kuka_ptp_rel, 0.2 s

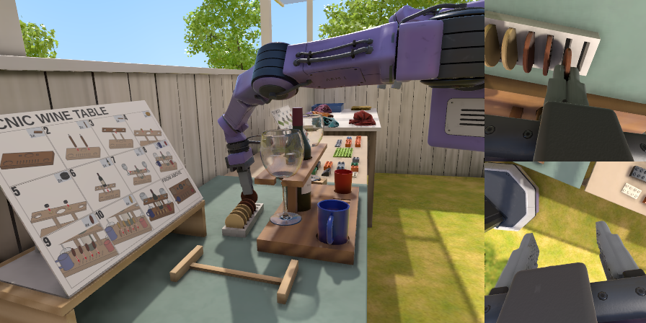R joints 153 74 46 117 -30 -106 13, 430 -297 1125, 10 18 -98, 87 -50 -1, 70. L joints 90 23 58 54 -37 -84 79, 606 208 837, -14 -9 -99, 53 -85 0, 5. Torso joints 771. Base. Camera -105 809 1153, 75 -62 -24, -64 -76 -5

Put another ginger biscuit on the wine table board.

L: PTP_REL {A1 6.37, A2 3.18, A3 -1.14, A4 7.17, A5 1.35, A6 -1.95, A7 3.74}
L: GRIP(5.8)
